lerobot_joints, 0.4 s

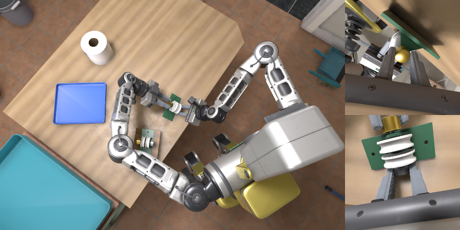R joints 94 13 -108 127 -143 68 91, 363 75 26, 54 42 -73, 62 -79 0, 24. L joints 94 32 -112 68 -25 95 90, 416 117 68, -66 -52 -54, 74 -58 -35, 24. Torso joints 415. Base. Camera 189 229 1026, 17 -10 -98, -51 -86 0
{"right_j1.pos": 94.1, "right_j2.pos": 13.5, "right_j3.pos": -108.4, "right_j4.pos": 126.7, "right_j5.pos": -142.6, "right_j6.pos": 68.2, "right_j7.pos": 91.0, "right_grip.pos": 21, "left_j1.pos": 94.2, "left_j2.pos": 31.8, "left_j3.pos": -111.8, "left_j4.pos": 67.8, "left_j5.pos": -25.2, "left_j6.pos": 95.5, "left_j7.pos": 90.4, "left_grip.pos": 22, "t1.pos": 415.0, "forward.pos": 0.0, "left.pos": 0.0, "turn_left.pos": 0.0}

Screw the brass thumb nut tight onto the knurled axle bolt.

{"right_j1.pos": 94.1, "right_j2.pos": 13.4, "right_j3.pos": -108.2, "right_j4.pos": 126.6, "right_j5.pos": -142.3, "right_j6.pos": 68.2, "right_j7.pos": 91.2, "right_grip.pos": 0, "left_j1.pos": 88.6, "left_j2.pos": 33.6, "left_j3.pos": -101.3, "left_j4.pos": 68.3, "left_j5.pos": -32.0, "left_j6.pos": 97.1, "left_j7.pos": 45.1, "left_grip.pos": 0, "t1.pos": 415.0, "forward.pos": 0.0, "left.pos": 0.0, "turn_left.pos": 0.0}
